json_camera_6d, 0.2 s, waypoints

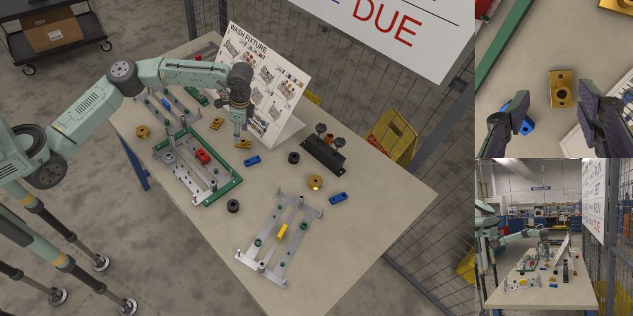R 7 -90 1143, -1 59 81, 23 -78 57, 52. Base. Camera 958, 0 -58 -81
{"arm": {"position": [0.007, -0.090, 1.143], "rotation": [-0.972, -0.194, 0.130, 0.233, -0.785, 0.575], "gripper": 0.052}, "base": [0.000, 0.000, 0.000]}

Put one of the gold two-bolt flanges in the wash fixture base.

{"arm": {"position": [0.021, -0.088, 1.157], "rotation": [-0.984, -0.144, 0.102, 0.177, -0.800, 0.573], "gripper": 0.052}, "base": [0.000, 0.000, 0.000]}
